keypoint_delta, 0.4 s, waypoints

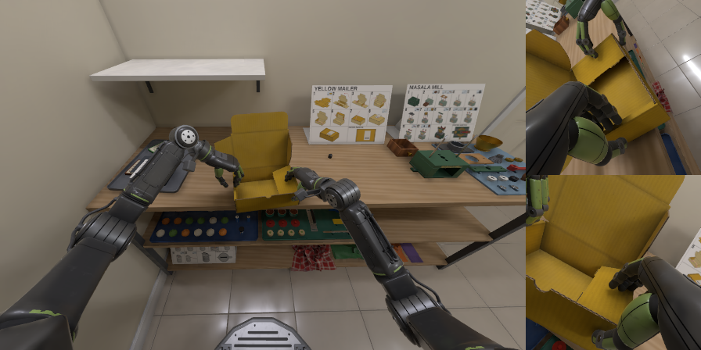R 103 472 439, -31 90 29, -21 -37 91, 64, tips 16 6 124, 21 82 125, 4 87 125, -11 96 120, -28 81 109. L -116 455 443, 2 100 0, -98 2 -18, 18, tips 15 -29 124, 21 -62 125, 4 -62 124, -12 -65 122, -28 -67 109. Base. Head 0 43. Camera 543, 0 68 73, 100 0 0

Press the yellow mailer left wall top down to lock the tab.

R501513506501499489503511484t500503500i500500500m500499500r499483501l500500500 L503499502507499497488500495t502487496i500505498m500500501r500504500l500504500 B500500500
